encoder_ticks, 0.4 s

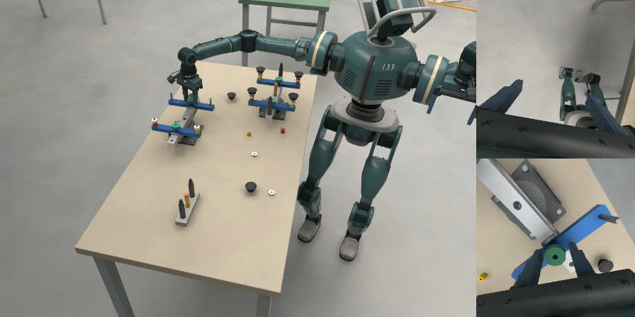R joints 43 87 -40 66 86 -92 169, 350 -674 116, 0 -1 -100, -19 -98 1, 46. L joints 3 123 30 120 -45 98 -139, 289 300 344, 0 0 -100, 0 -100 0, 110. Torso joints 404. Base. Camera 1501 198 1065, -65 -36 -67, -49 87 1
2543,3042,1598,2797,3027,996,3966,46,2086,3449,2385,3411,1539,3159,467,110,404,0,0,2048

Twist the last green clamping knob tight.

2538,3045,1599,2803,3027,998,3781,46,2086,3449,2386,3411,1539,3159,467,110,404,0,0,2048
